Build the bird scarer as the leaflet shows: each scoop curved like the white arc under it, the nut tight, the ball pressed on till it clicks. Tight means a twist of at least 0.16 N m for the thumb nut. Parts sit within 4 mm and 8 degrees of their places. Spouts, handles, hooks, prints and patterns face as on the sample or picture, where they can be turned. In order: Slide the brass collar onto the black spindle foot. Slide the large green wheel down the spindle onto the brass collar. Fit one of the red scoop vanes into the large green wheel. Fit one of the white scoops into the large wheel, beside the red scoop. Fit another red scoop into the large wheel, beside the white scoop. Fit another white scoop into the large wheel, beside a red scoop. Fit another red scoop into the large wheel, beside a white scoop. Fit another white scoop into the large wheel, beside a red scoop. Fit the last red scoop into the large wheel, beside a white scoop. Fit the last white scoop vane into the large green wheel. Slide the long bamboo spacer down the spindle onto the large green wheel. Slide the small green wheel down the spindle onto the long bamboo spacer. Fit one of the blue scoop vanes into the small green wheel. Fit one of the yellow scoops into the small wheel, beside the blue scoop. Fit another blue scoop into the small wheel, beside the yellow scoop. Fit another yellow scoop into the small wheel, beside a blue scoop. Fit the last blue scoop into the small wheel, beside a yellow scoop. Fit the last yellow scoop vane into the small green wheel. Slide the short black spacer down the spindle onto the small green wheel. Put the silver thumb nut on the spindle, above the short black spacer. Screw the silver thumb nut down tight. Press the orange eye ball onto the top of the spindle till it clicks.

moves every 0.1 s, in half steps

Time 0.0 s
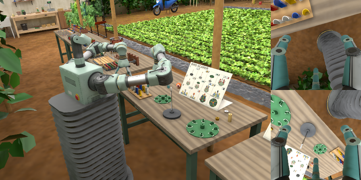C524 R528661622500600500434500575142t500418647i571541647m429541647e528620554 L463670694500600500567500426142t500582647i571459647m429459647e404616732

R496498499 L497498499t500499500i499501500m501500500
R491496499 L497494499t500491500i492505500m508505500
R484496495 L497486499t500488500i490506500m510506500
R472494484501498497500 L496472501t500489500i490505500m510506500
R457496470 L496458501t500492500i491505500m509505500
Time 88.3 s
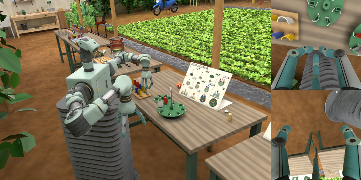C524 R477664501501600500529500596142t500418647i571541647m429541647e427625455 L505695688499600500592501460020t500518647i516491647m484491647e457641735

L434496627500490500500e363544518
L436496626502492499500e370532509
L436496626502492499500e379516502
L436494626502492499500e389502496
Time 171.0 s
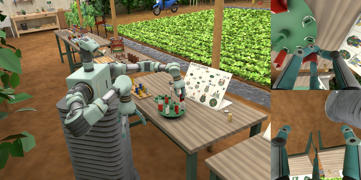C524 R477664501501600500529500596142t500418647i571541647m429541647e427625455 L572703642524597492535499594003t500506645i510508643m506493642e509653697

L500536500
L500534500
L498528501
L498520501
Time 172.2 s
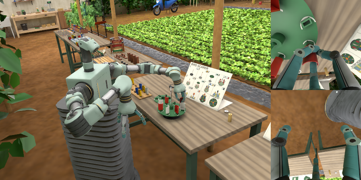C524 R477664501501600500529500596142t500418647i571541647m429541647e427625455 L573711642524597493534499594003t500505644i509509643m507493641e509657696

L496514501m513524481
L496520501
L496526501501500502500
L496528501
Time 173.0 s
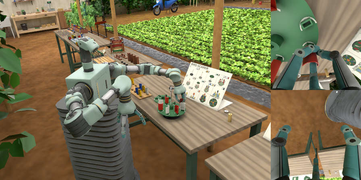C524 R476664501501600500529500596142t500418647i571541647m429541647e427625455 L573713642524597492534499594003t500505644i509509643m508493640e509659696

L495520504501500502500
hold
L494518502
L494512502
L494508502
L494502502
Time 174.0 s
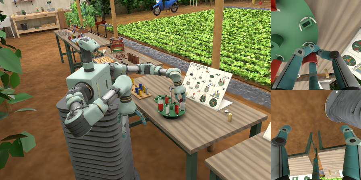C524 R477664501501600500529500596142t500418647i571541647m429541647e427625455 L573713642524597493534499594005t500506645i511509644m508491640e509659696

Lt500503500i502498500m497499500
Lt500503499i501497499m497499500
Lt500502499m497499500
Lt500501500i500498500
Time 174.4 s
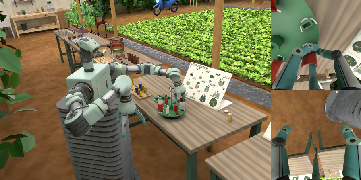C524 R477664501501600500529500596142t500418647i571541647m429541647e427625455 L572713642523597493534499594008t500509644i514508643m505490640e509659696

Lm498500500
Lm498500500
L498494501
L496488501
L494478502
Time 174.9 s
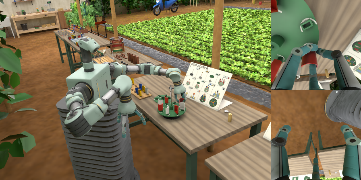C524 R477664501501600500529500596142t500418647i571541647m429541647e427625455 L572713642523597493534499594009t500509644i515507643m503489640e509659696

L490466503
L489458504m500501500
L489460504m501501500
L490466503m501500500
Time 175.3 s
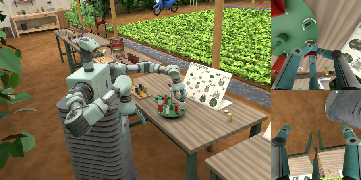C524 R477664501501600500529500596142t500418647i571541647m429541647e427625455 L571707642524597493534499594008t500509644i515507643m503490640e508656698

L492478502
Lm501500500
hold
L497496499
hold
Lt500504500i502496500m494499501
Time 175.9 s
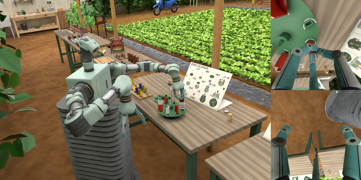C524 R477664501501600500529500596142t500418647i571541647m429541647e427625455 L570705643523597493534499594009t500509645i515507643m503489641e508655698

Lt500513501i507490502m483497504
Lt500514502i506486503m481498505
Lt500509502i504487503m484499504
Li501491502m490500503
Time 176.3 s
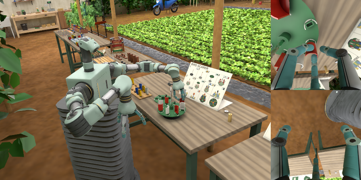C524 R477664501501600500529500596142t500418647i571541647m429541647e427625455 L570705642523597493534499594025t500522646i520494646m487487645e508655698

Li500495501m492500502
Li500497500m493501502
Lm492502501
hold
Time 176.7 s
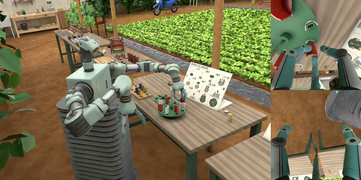C524 R476664501501600500529500596142t500418647i571541647m429541647e427625455 L570705642523597493534499594029t500523647i520489646m483487646e508655698

Lm493503501
hold
L501494502m494503501
L501492502m494503501
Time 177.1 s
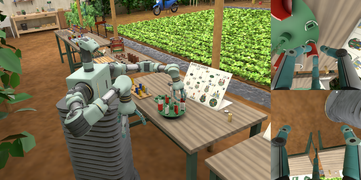C524 R476664501501600500529500596142t500418647i571541647m429541647e427625455 L570705642523597493534499594030t500523647i520489646m480488646e508655698

L501488502
L498488501m500501500
Lm504499500
hold
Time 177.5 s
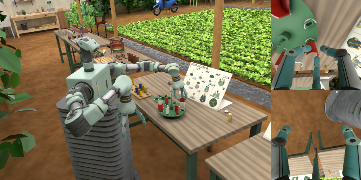C524 R477664501501600500529500596142t500418647i571541647m429541647e427625455 L571703643523597493534499594032t500523647i520489646m477490647e509654698

hold
hold
L496488501m501500499
L495476504
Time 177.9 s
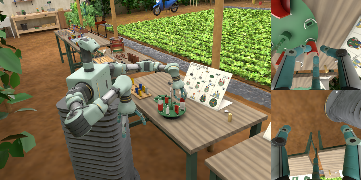C524 R477664501501600500529500596142t500418647i571541647m429541647e427625455 L570703643523597493534499594030t500523647i520489646m480489647e509654698

L489460510
L479452519500504500500t500495500i497502500m504502500
L464454537504516501500i496502500
L452464558507528502500i496502500m504502500
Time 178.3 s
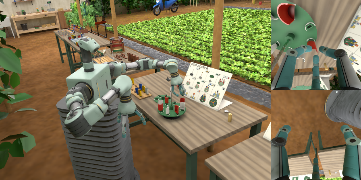C524 R477664501501600500529500596142t500418647i571541647m429541647e427625455 L567696646523597493538498592023t500518647i518490647m483490647e507650701

L440480574510538505500t500494498i492504497m508504497
L435492584510542505500t500500499i498501500m501500500
L432500588512544504500t500501500
L431504590512546504500
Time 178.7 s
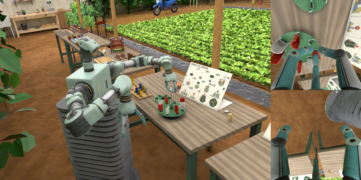C524 R477664501501600500529500596142t500418647i571541647m429541647e427625455 L556695660519598494560493580018t500517646i514492646m485491646e497646713

L431504590510546505500
L431504590511546507500
L431504590511546507500
L431506590510546505500
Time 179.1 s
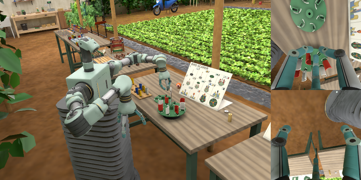C524 R477664501501600500529500596142t500418647i571541647m429541647e427625455 L545696676514599495579491561020t500518646i515491646m484491646e484642723

L431506590508548506500
L431506590508546506500
L432504588506546506500
L432504588506546506500
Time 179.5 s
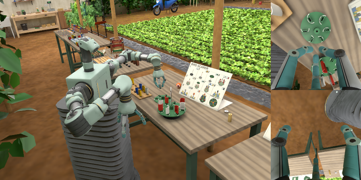C524 R477664501501600499529500596142t500418647i571541647m429541647e427625455 L533697691510599496593492537020t500518646i515491646m484491646e470637731

L432504588506548506500
L431506590506548506500
L431506590506548506500
L431506590506546506500
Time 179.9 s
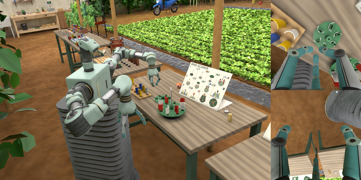C524 R477664501501600499529500596142t500418647i571541647m429541647e427625455 L521699706505600498599495509020t500518646i515491646m484491646e456632735

L432510588504546507500e430472510
L433516585504546507500e437478508
L442526574504540507500
L452532560504532505500
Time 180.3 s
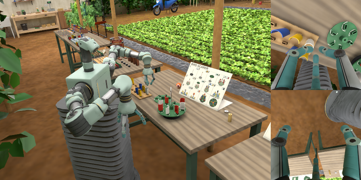C524 R477664501501600499529500596142t500418647i571541647m429541647e428625455 L511702720501600499599499484020t500518646i515491646m484491646e444627737

L469536540
L482532521501510502500
L492520507
hold
